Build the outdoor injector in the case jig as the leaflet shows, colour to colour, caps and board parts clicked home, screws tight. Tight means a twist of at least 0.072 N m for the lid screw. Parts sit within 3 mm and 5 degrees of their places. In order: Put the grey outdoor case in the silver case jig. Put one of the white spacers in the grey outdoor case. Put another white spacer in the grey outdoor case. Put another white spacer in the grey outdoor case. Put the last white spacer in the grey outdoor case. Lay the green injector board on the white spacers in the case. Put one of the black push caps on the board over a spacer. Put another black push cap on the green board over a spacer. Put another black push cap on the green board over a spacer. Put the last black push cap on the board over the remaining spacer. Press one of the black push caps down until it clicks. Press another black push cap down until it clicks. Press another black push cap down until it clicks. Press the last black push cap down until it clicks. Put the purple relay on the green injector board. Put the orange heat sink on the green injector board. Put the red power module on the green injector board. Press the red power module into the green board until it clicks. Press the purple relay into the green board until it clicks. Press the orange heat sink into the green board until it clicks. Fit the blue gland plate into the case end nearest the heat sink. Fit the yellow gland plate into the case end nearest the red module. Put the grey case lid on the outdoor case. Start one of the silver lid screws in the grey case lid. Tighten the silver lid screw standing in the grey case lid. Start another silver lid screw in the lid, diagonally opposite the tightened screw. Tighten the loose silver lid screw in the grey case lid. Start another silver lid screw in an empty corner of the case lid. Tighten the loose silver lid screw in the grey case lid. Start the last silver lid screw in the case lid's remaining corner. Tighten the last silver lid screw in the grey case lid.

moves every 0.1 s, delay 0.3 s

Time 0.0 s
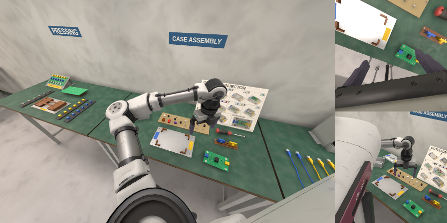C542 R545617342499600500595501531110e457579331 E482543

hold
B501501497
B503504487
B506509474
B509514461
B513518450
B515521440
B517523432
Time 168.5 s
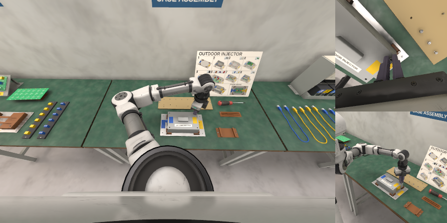C555 R544647349500600499565500576007e456597329 E500555

R500500500501559500500
R500500500501559500500e498489501
R500500500500559500500
R499500500500559500500
R499500500500559500500e498494500
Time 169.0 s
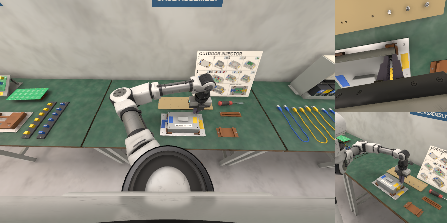C555 R544647349500600500598500482007e456592330 E500555

R499500500500559500500
R500500500500559500500e499491501
R500500500500559500500
R500500500501559500500e498494500
R499500500501559499500
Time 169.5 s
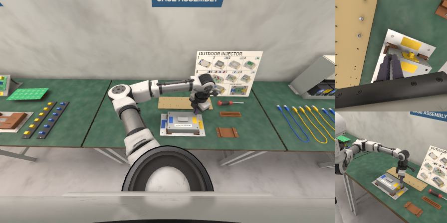C555 R544647349500600499524499403007e456589330 E500555

R499500500500559499500e499492500
R500500500500559500500
R500500500501559500500
R500500501501559500500e501494501
R500500501501559500500
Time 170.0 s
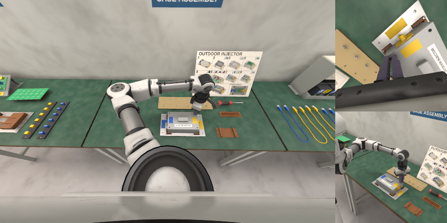C555 R544647349500600498436499424007e456586330 E500555

R500500501501559500500
R500500500500559499500e500495500
R500500500500559499500
R500500500501556499507
R501500500501540500500e499498500
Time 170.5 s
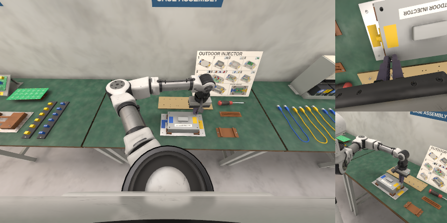C555 R544647349499600499402500518007e456583331 E500555

hold
R501500500500485500500
R500500500499458500500e500502500
R499500500499444500500
R499500500500441500500
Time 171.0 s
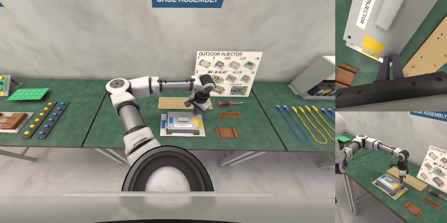C555 R544648349500600499432500574014e456583331 E500555

R500500500500441500500e501502500
R500500500500441501500
R500500500499441501500
R500500500499441500500e499505499
R500500501500441500500
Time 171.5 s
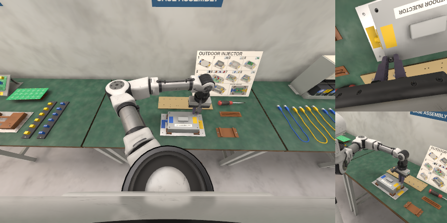C555 R544647349500600499401500484014e456584331 E500555

R500500500500441500500
R501500500500441500500e501505500
R500500500499441501500
R500500500499441501500
R500500500500441500500e500506499
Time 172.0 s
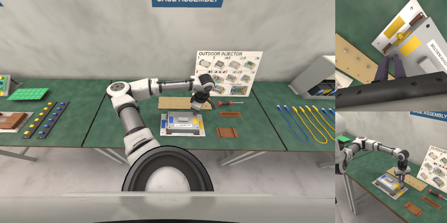C555 R544647349500600499474499403014e455587330 E500555

R500500500500441500500
R500500500500441500500e499505499
R500500500499441500500
R500500500499441500500e502505500
R500500500499441500500
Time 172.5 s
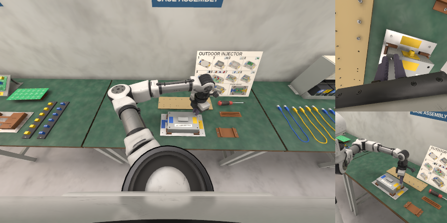C555 R544647349500600499571499429014e456591330 E500555

R500500500500441501500
R500500500500441501500e500508499
R500500500499441500500
R499500500499441500500e499508498
R500500500500444500486
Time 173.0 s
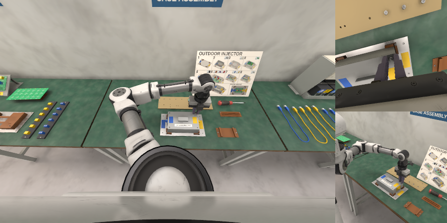C555 R544647349500600499597500526014e456594330 E500555

R500500500500460500500
R500500500500479500500
R500500500500492500500
hold
hold
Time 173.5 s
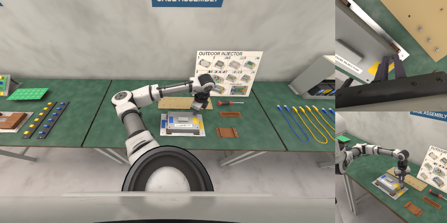C555 R544647349500600499551501586014e456598329 E500555

hold
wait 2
R500500500500523500500e499493501
R500500500500546500500
R500500499500558500500e499489502
R500500499500559500500
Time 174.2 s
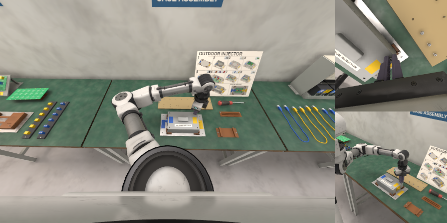C555 R544647349500600499557501582006e457598329 E500555

R500500499500559500500e498491501
R500500499500559499500
R499500499500559499500e498491500
R499500499500559499500
R499500499501559500500e500491501
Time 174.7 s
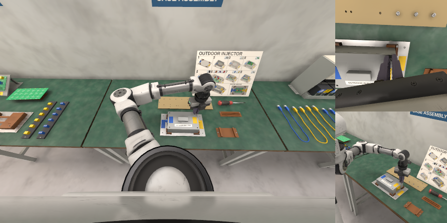C555 R544647349500600499600500503006e456593330 E500555

R499500499501559500500
R499500500500559500500e500492501
R499500500500559500500
R499500500500559500500e501494501
R500500500501559500500
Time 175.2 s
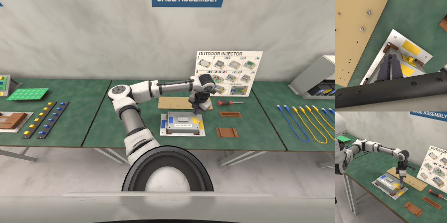C555 R544647349500600499553499415006e456589330 E500555

R500500500501560500500e500492501
R500500500501560499500
R500500501500560500500e500492501
R500500501500559500500
R500501500500559500500
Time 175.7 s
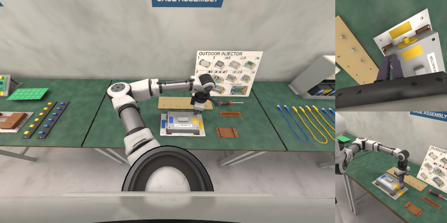C555 R544647349500600499444499417007e456586330 E500555

R500500500500559499500e500496500
R500501500500560499500
R500501500501560499500e500493500
R500500500501559499500
R500500500501556500511
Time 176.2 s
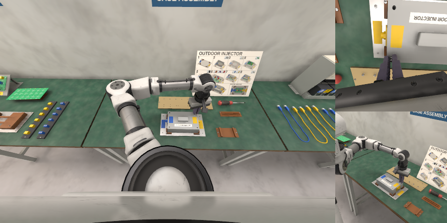C555 R544647349500600498400500496007e456584331 E500555

R500500500500540500500
R500500500500522500500
R500500500500509500500
hold
hold
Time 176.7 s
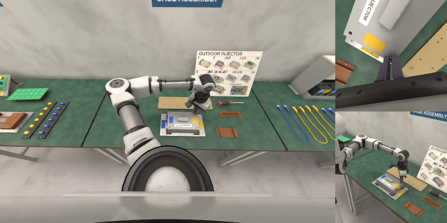C555 R544647349500600499433501574016e456583331 E500555

hold
hold
R500491500e499492500
R500482501500498500500
R501483505500486500500
R502490510500472500500
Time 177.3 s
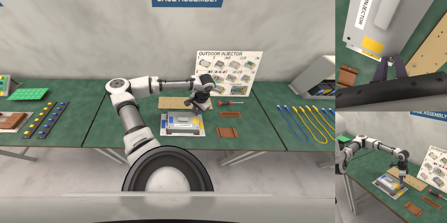C555 R544646349500600499436500577018e456582331 E500555

R502496515499459500500e505498503
R503498519500450500500e506498504
R503500520500447500500e507499504
R504502520500446500500e507501504
R503505519500446500500e507502504
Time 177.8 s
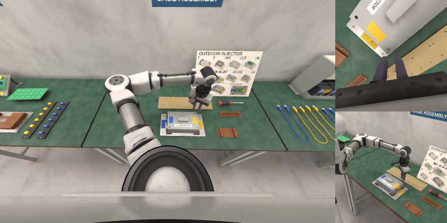C555 R545641356500600499403500524018e458579332 E500555

R503510516500446500500e507505503
R502514514500446500500e506507503
R502516513500445500500
R502516513500445500500
R502515514500446500500
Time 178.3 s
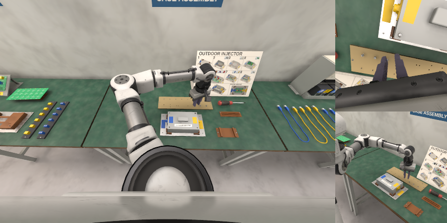C555 R547645364500600499418500442018e461581334 E500555

R502516513500446500500e508509503
R502516513500448500500e509509503
R502513511499459500500e507509502
R501511509499472500500e506507502
R501506505500485500500e503503501
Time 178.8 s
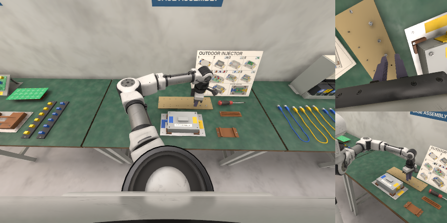C555 R548653370500600500501500400018e465587335 E500555

hold
hold
hold
R499506500
R499512500500501500489
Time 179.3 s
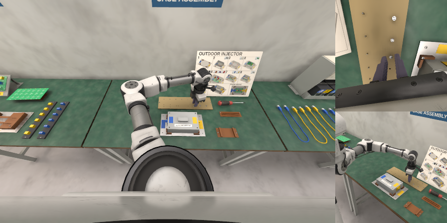C555 R548656373500600499527499404018e466589335 E500555

R500511500
R500505501
hold
R500501500
R500501500500500500497
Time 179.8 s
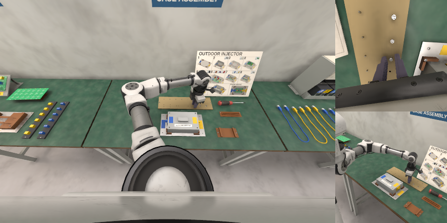C555 R548660373500600499526499403008e467591335 E500555

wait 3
R500492500
R499483498500498501500
R493476492500487500500
R486474484500474500500e482488493
R479469477500463500500e473485488
R474465472500456500500e469485484
